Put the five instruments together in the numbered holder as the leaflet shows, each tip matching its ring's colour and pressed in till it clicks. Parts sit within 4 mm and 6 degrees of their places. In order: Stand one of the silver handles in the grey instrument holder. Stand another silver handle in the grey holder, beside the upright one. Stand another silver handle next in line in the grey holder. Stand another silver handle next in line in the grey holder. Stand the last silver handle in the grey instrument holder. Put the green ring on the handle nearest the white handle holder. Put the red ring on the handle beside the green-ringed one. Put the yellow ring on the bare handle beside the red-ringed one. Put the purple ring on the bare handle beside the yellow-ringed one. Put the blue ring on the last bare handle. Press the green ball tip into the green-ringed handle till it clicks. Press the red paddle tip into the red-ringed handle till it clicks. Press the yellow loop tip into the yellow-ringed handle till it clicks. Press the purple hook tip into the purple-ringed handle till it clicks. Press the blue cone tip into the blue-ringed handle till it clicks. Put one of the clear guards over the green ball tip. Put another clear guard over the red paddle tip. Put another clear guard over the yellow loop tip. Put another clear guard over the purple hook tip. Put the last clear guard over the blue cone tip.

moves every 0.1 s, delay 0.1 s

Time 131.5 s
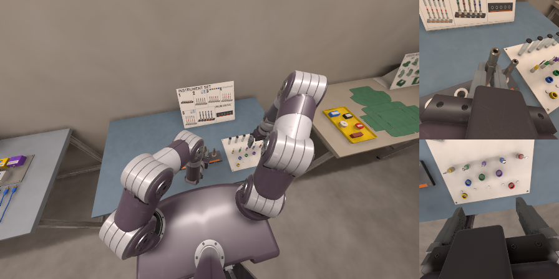C558 R568677354500600500597500523094e556559322 L493694354527542587596499471015e479601307

L499502499
L499506499
L499508499
L499509499
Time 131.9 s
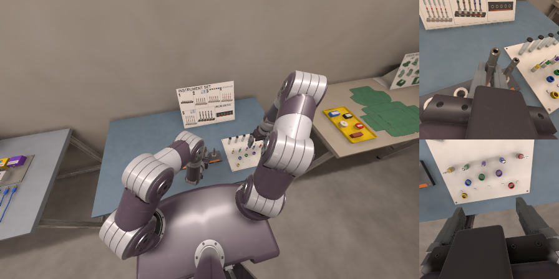C558 R568677354500600500597500523094e556559322 L493696354527542587596500471015e479604307

L499513499
L499517499
L499515499
L499512498
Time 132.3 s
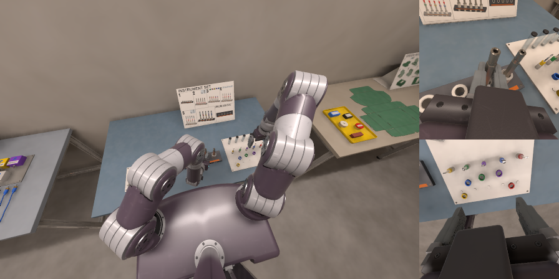C558 R568677354500600500597500523094e556559322 L493702354527542587596500471015e479609308

hold
L499501498
hold
hold
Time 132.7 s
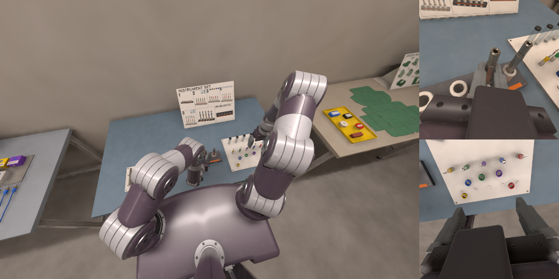C558 R568677354500600500597500523094e556559322 L493705354527542587596499471015e479613308

L500499499501500500519
hold
L499499499500500500500
hold
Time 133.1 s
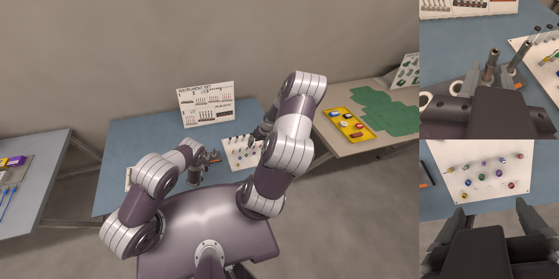C558 R568677354500600500597500523094e556559322 L493705354527541587596500471034e480613307

hold
hold
L498496494498500500500
L497492488495501501500
L493486480491501502500
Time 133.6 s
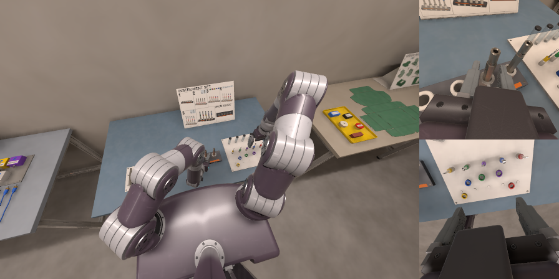C558 R568677354500600500597500523094e556559322 L493705353527543586596499471034e480612307

L486483474487501502500
L475487475484499502500
L465493481483496501500
L458498486483494501500
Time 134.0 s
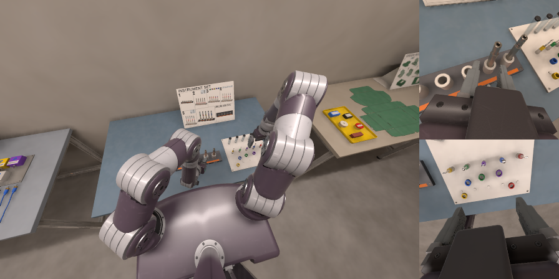C558 R568677354500600500597500523094e555559322 L486699344526559577595497470034e476597308

L455501490483492503500
L454502492484490504500
L454502491484490505500
L455501491484491506500
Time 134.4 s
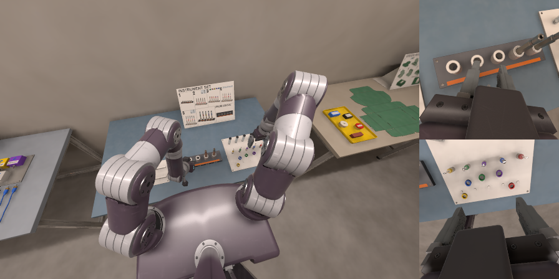C558 R568677354500600500597500523094e556559322 L468699339515577562598494483034e461587311

L455501492484490506500
L455502491483491505500
L455502491483492505500
L455501491483493504500
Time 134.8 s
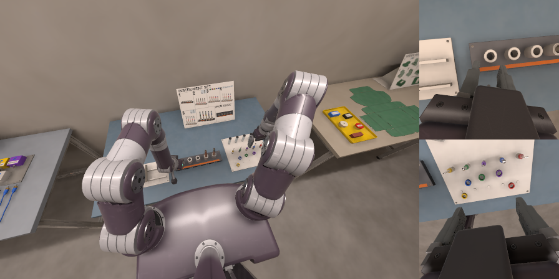C558 R568677354500600500597500523094e556559322 L448700336502590543600500496034e447579313

L456501490482493502500
L456501489481493500500
Re500500499 L455501490482494498500e462498507
L455500490483494495500
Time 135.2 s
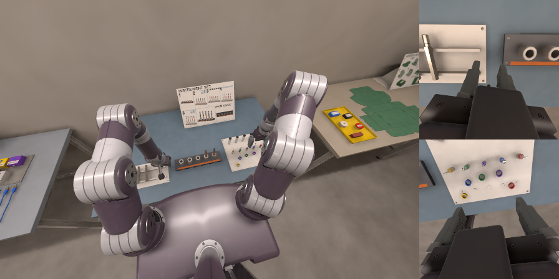C558 R568677354500600500597500523094e556559322 L427701332497599514600502507034e428575314

L455501490483493494500
L455504488483493495500
L457505489483494497500
L463509490482494498500
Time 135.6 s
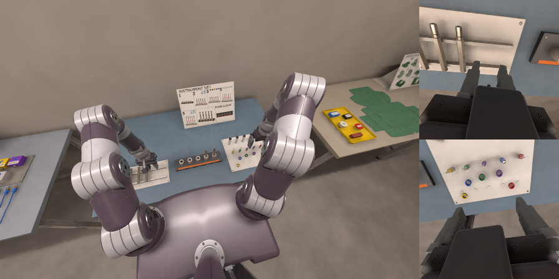C558 R569678354500600500597500523094e556560322 L410703329504600492599497515034e416579314

L470512492483495499500
L482513494487498500500
L492511496492499501500
L497506498496500501500
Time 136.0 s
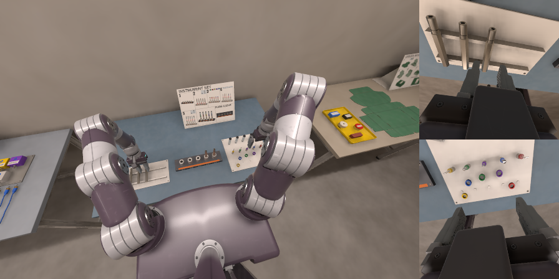C558 R569678354500600500597500523094e556560322 L398707326508595469598499522034e408591316

hold
hold
hold
L500503498498500500500
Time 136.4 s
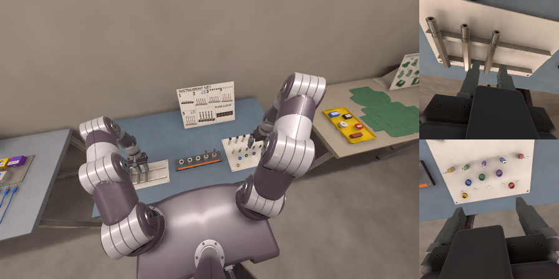C558 R569678354500600500597500523094e556560322 L397709326508594465598500522034e408594317

L501508498497500499500
L500516499496500499500
L500520498496500499500
L500518498
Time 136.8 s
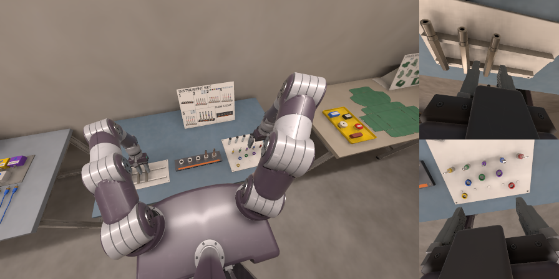C558 R569678354500600500597500523094e556560322 L397713326509592461598500522034e407600318

L500512499
L500506499500500500500
hold
hold
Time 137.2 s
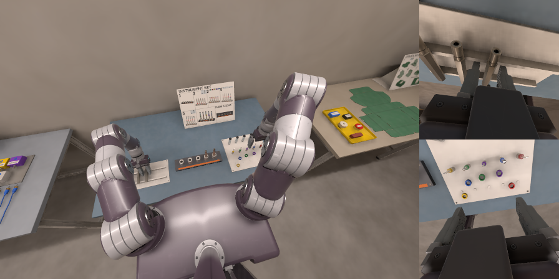C558 R569678354500600500597500523094e556560322 L397719325509591459598500522034e407607318

L500499499500500500466
hold
hold
hold
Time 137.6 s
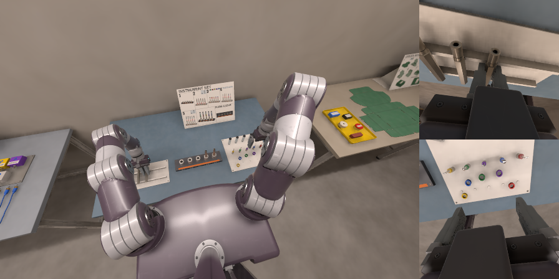C558 R569678354500600500597500523094e556560322 L397719325509591459598500522015e407607318

hold
hold
L500493499502500500500
L502487500504501500500
L507480503508502499500
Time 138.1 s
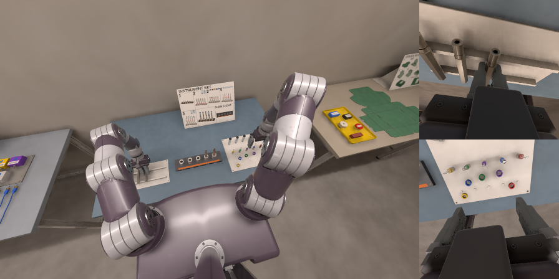C558 R569678354500600500597500523094e556560322 L397717325509592461598500522015e407605318

L513477505512503499500
L519477507515504500500
L524479508517505501500
L526480509517505502500
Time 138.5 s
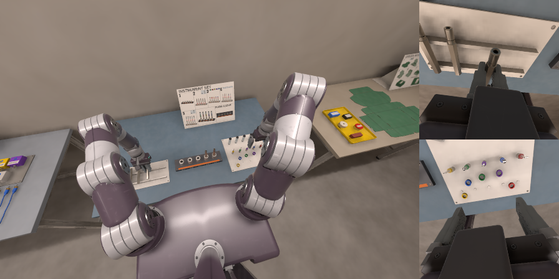C558 R569678354500600500597500523094e556560322 L404708328507598479599496516015e410590316

L526481509516505504500
L526483510516505505500
L526485510516505506500
L522489508513504505500
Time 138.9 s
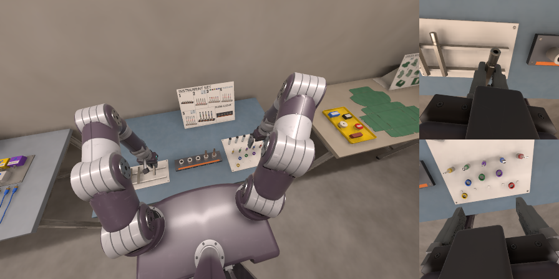C558 R569678354500600500597500523094e556560322 L415701333500600504600500508015e419577313

L519493506511503504500
L517495506510502502500
L519496506510502501500
L523497507512502501500
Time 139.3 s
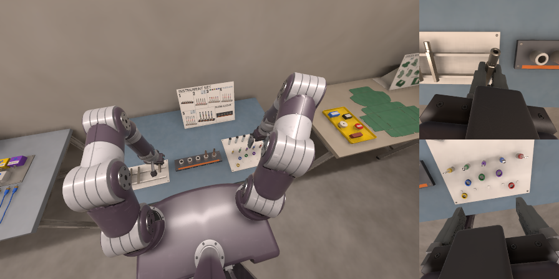C558 R568678354500600500597500523094e556560322 L424698336494598521600505504015e429574309

L525497508513503501500
L526497508514504500500
L529497508515504499500
L530497509516504497500
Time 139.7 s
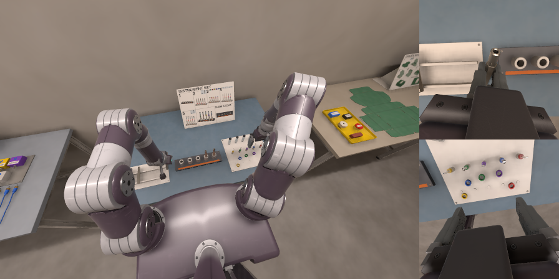C558 R568678354500600500597500523094e556560322 L435697339494592540600506501015e437575308

L532496509516506495500
L533496509516508494500
L534496509516508494500
L534495509516508494500
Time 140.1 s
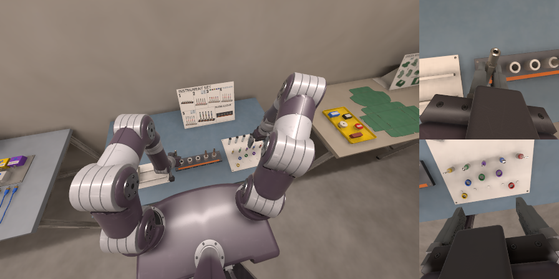C558 R568678354500600500597500523094e556560322 L449696344504580560600500492015e445580308

L535495508516509494500
L535495508517509495500
L535495508517508496500
L535496508516507497500
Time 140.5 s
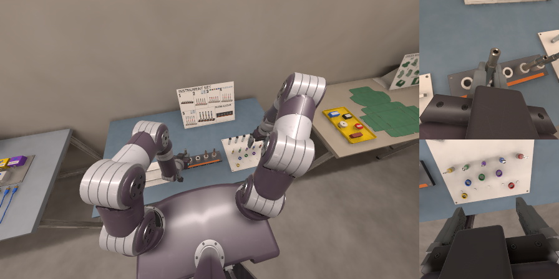C558 R568678354500600500597500523094e556560322 L465694347518562576598496480015e453588308

Re500500501 L535499508516506498500e516526463
L529501507514505499500
L518503502509503499500
L509504501505501500500
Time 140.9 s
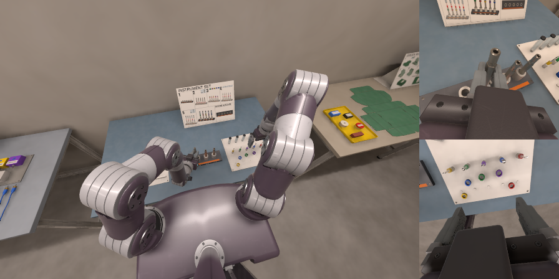C558 R568676354500600500597500523094e556558322 L478692351526544586596499471015e461597298

hold
hold
hold
hold
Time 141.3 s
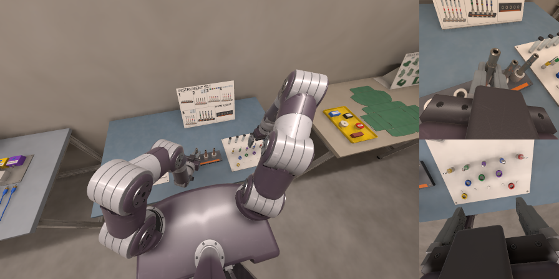C558 R568676354500600500597500523094e556559322 L480693351526542587596500471015e463601298

hold
L499503499
L499507500
L499508500
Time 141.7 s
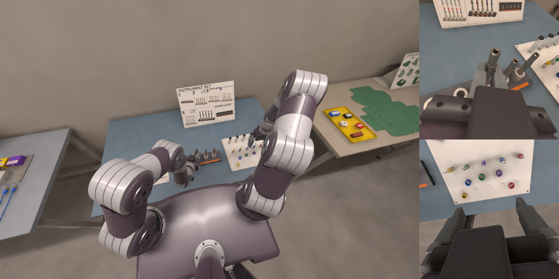C558 R568676354500600500597500523094e556558322 L480695351526542587596500471015e463601298

L499509499
L499513498
L500517499
L499516499
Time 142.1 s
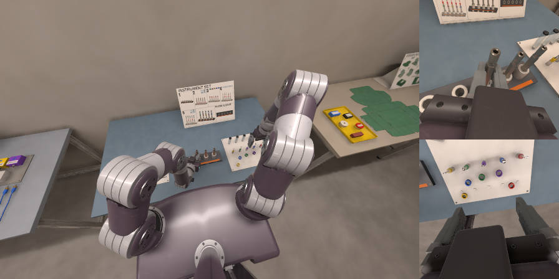C558 R568676354500600500597500523094e556558322 L480700352526542587596500471015e463606299

L499512499
L499506498
hold
hold
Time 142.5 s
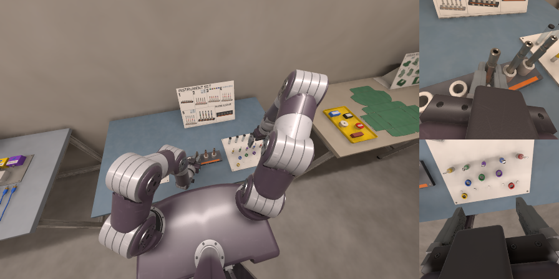C558 R568676354500600500597500523094e556558322 L480705351526542587596500471015e464612300

L500499499500501500519
hold
hold
hold
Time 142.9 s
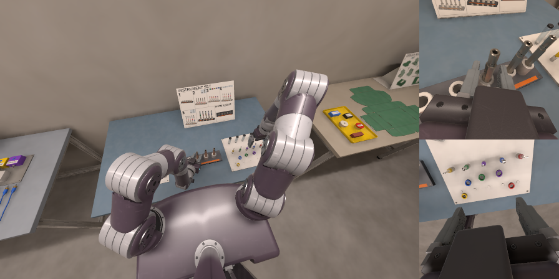C558 R568676354500600500597500523094e556558322 L480705351527542587595500470034e463612300

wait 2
L498496494498500500500
L496492488495500501500
Re500499500 L491487480491499502500e499471501
Re500500499 L486483474487499503500e496461502
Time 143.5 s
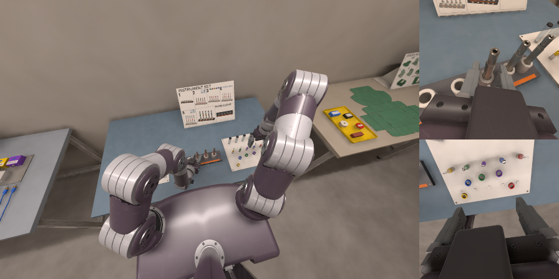C558 R568676354500600500597500523094e556558322 L479703349527545585596499470034e463608299

L476486476485497503500
L465493481484494503500
L459498487483492504500
L457501491484490504500
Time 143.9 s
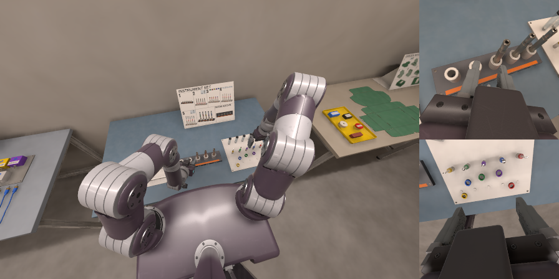C558 R568678354500600500597500523094e556560322 L469699340520564574597498475034e457594300

L457502492485489505500
L458502492485490506500
L458502492484490506500
L458502492483491506500
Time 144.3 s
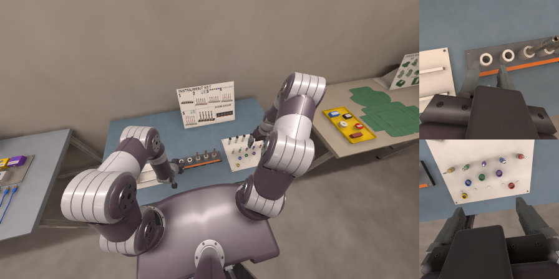C558 R568677354500600500597500523094e556560322 L451700336505580559599501489034e447585302

L458502491483492505500
L457501491482492503500
L457501490482493501500
L458501490482494500500
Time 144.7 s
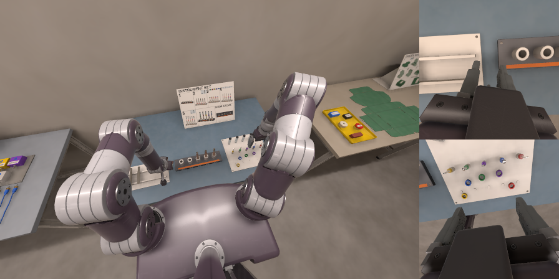C558 R568677354500600500597500523094e556560322 L432701333494593537600506501034e436579303

L465501492485495499500
L474500494490496498500
L477499495492497498500
L478499495492497497500
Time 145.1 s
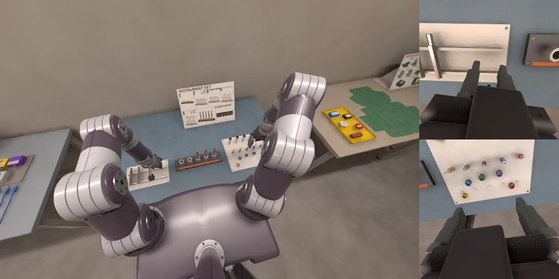C558 R569677354500600500597500523094e556560322 L418702330494599516600505506034e426578304

L480501494492497497500
L483502494494498497500
L485501494495498498500
L485500495495498498500
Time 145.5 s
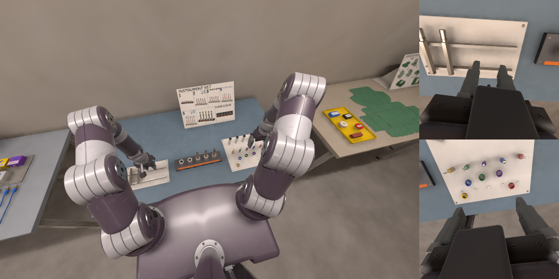C558 R569677354500600500597500523094e556560322 L409702329499600504600501510034e416577310

L484500495495498498500
L483500496494497498500
L474501495490495497500
L464504492486494496500
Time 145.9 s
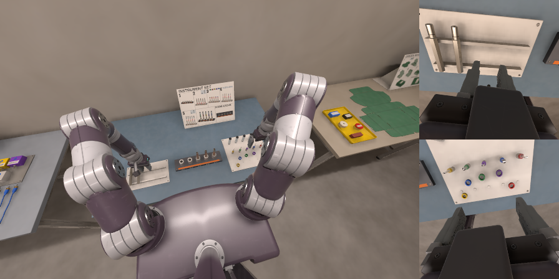C558 R569677354500600500597500523094e556560322 L402702327502600496599498513034e410579310

L463509491484495497500
L470513492483496499500
L482513494487498501500
L492511496491499501500
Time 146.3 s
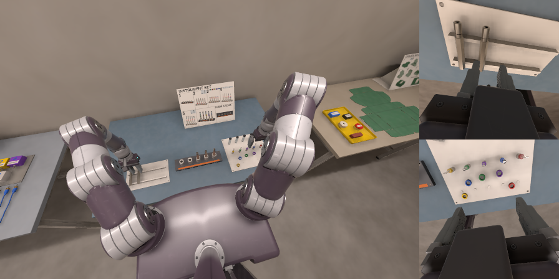C558 R569677354500600500597500523094e557560322 L388706324509596473598497522034e402590311

L499506498495500501500
hold
hold
L500499499
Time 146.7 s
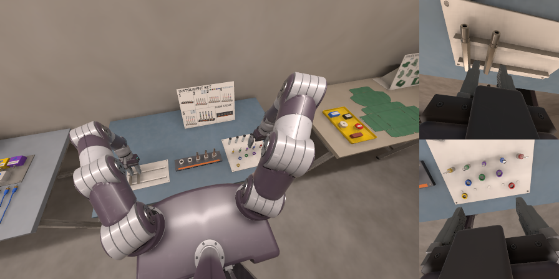C558 R569677354500600500597500523094e556560322 L385709323508593465597500522034e401596313

hold
L500503499499500500500
L500507499497500499500
L500514498496500499500
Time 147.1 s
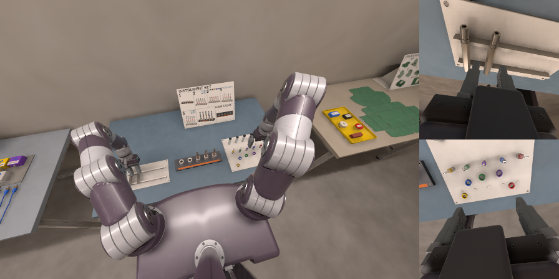C558 R569677354500600500597500523094e556560322 L385710323508593464597500522034e401597313

L500520498496500499500
L500518498
L500513499
L501507499
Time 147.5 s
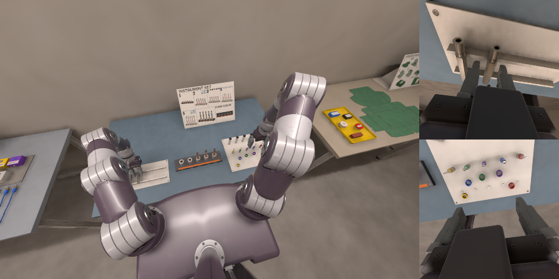C558 R569677354500600500597500523094e556560322 L385718323509591459597500522034e401607314

hold
hold
L500499499500500500466
hold
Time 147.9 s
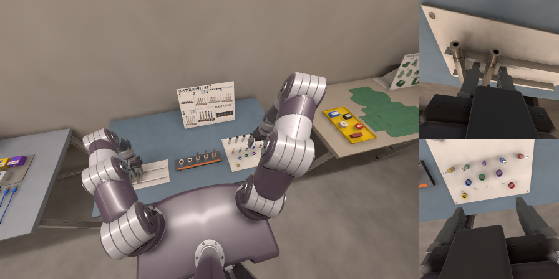C558 R569677354500600500597500523094e556560322 L385719323509591460597500522034e400608315

hold
hold
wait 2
L500493500502501500500
L501486500504501500500
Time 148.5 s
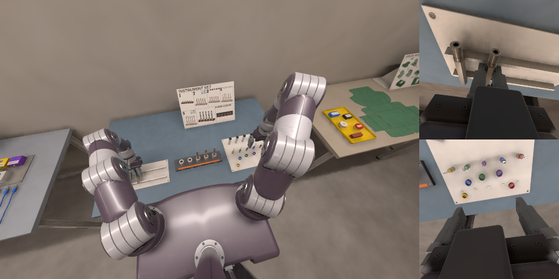C558 R569677354500600500597500523094e556560322 L385719323509591460598500522015e401608314

L507480502508501499500
L514476505513502498500
L520477507516504499500
L524479508517505500500
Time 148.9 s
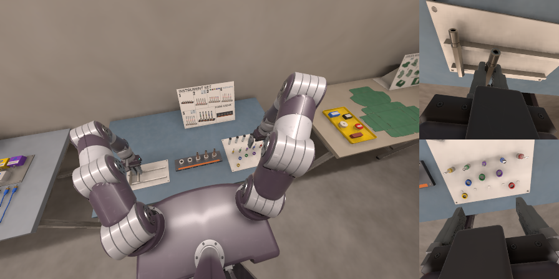C558 R569677354500600500597500523094e556560322 L389710325509596474598496519015e401596313

L526479509517506502500
L527479510516506504500
L528482510515505507500
L529485510515505508500
